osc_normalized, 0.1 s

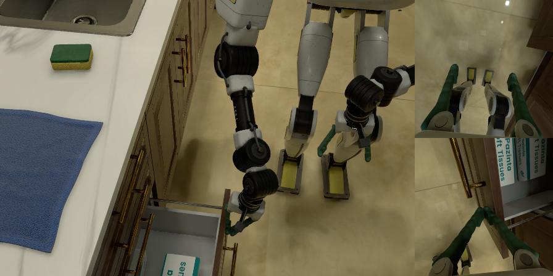R 556 -306 219, 6 -28 -96, -4 -96 28, 0. L 355 5 400, 0 0 -100, 0 -100 0, 124. Camera 1305 -263 1518, -64 -10 -76, -15 99 0

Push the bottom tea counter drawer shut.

[0.000, -0.133, -0.001, -0.092, -0.035, -0.008, 1.00, 0.000, -0.001, 0.000, 0.000, 0.000, 0.000, -1.00]
